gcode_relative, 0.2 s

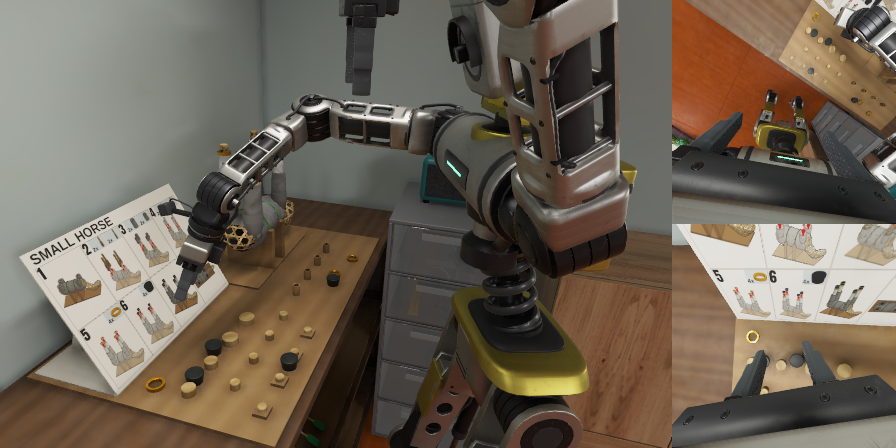R 572 -120 167, 37 -1 -93, -6 -100 -1, 50. L 274 56 582, 0 0 -100, 0 -100 0, 110. Base. Camera 333 674 648, -6 -92 -40, -100 5 3

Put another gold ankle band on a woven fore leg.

T1 G91 G1 X14.4 Y30.5 Z-34.6 A-0.6 B-1.0 C4.3 S49.8
